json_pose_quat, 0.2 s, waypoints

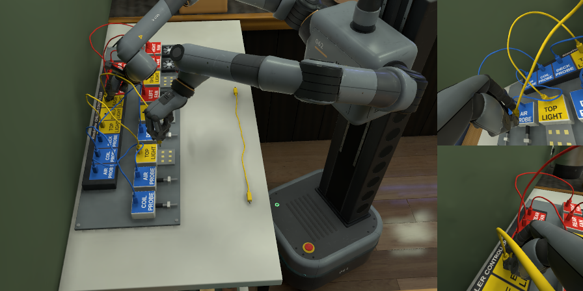R 698 -380 63, 57 -5 -82, -28 -95 -13, 0, tips 15 41 123, 25 64 128, 6 47 121, -14 43 57. L 642 -70 140, 17 18 -97, -98 -8 -18, 0, tips 17 -37 124, 25 -59 126, 6 -45 121, -14 -43 56. Base. Camera 896 771 1040, -31 -60 -74, -89 46 0
{"right": {"position": [0.698, -0.380, 0.063], "rotation": [0.022, -0.942, 0.155, -0.297], "gripper": 0.000, "thumb": [0.015, 0.041, 0.123], "index": [0.025, 0.064, 0.128], "middle": [0.006, 0.047, 0.121], "ring": [-0.014, 0.043, 0.057]}, "left": {"position": [0.642, -0.070, 0.140], "rotation": [0.125, -0.736, 0.666, 0.000], "gripper": 0.000, "thumb": [0.017, -0.037, 0.124], "index": [0.025, -0.059, 0.126], "middle": [0.006, -0.045, 0.121], "ring": [-0.014, -0.043, 0.056]}, "base": [0.000, 0.000, 0.000]}

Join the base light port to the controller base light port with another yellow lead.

{"right": {"position": [0.697, -0.380, 0.062], "rotation": [0.023, -0.942, 0.155, -0.296], "thumb": [0.014, 0.040, 0.123], "index": [0.025, 0.065, 0.128], "middle": [0.006, 0.048, 0.121]}, "left": {"position": [0.642, -0.069, 0.139], "thumb": [0.022, -0.055, 0.117], "index": [0.023, -0.040, 0.119], "middle": [0.006, -0.044, 0.120]}, "base": [0.000, 0.000, 0.001]}
